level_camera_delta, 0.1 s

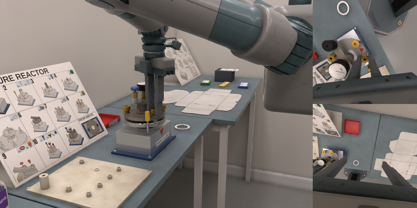R -29 46 1262, 0 100 0, 41 0 91, 128. L -11 275 928, -1 100 2, 70 2 -72, 24. Base. Camera 414, 0 27 96, 100 2 0

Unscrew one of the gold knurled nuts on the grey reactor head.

R500500500 L500500500500524501510 B500500500
